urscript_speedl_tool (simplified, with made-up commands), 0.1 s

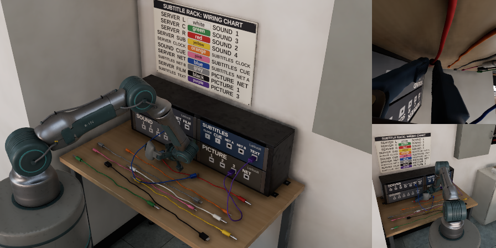R -131 1141 1604, -52 53 66, -83 -16 -53, 13. Base. Camera 1170, 0 52 85, 100 1 0

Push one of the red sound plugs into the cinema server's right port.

speedl(in_tool([0.027, 0.003, -0.101, 0.00, 0.00, 0.00]), a=5)
rq_move(236)
set_base([0.000, 0.000, 0.00])
